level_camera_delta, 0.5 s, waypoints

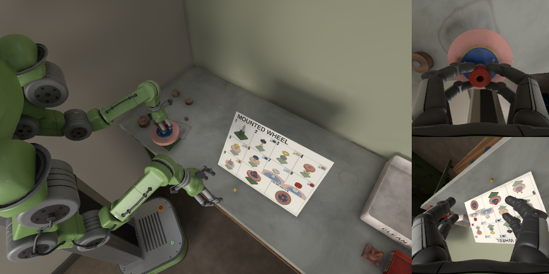R -44 802 320, 55 83 9, -23 5 97, 90, tips 19 -53 146, 18 53 146, -18 53 147, -18 -53 147. L -290 892 686, 0 100 0, 67 0 -74, 16, tips 18 16 131, 18 -17 131, -18 -17 132, -18 16 131. Base. Camera 1017, -7 82 57, 100 8 0

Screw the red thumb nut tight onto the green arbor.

R500500500500500500500t500500500i500501500m500500500r500501500 L500501500500627500487t500499495i500512493m500513492r500489493 B500500500
